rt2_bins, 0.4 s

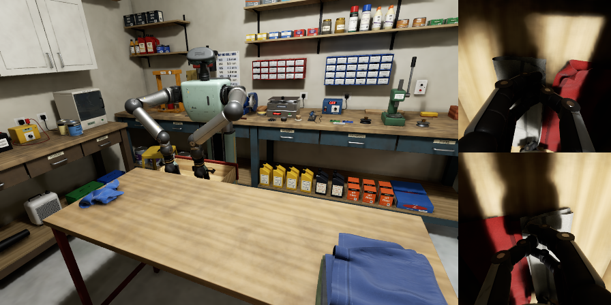R 410 -85 732, -12 0 -99, -99 0 12, 0, tips 0 -5 144, 23 -2 144, 0 11 148, -23 -4 144. L 401 125 735, -12 -1 -99, 99 -1 -12, 0, tips 0 7 143, 23 3 143, 0 -10 147, -23 5 143. Base. Camera 1491 842 1463, -84 -40 -37, -41 91 -5

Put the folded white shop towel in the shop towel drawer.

0 135 128 127 128 97 128 252 128 114 133 128 136 131 128 135 130 128 137 130 134 127 128 127 96 128 246 128 140 133 128 119 130 128 120 130 128 118 130 128 128 128
